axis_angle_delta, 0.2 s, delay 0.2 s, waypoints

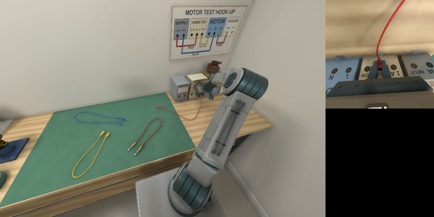R 614 -369 64, 50 0 -87, -1 100 -1, 12. Base. Camera 2 126 610, 69 -21 -70, -29 -96 0

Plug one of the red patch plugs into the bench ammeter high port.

position: 1.1 -0.1 0.0; rotation: -0.10 -0.09 -0.99 1.1; gripper: 0.0
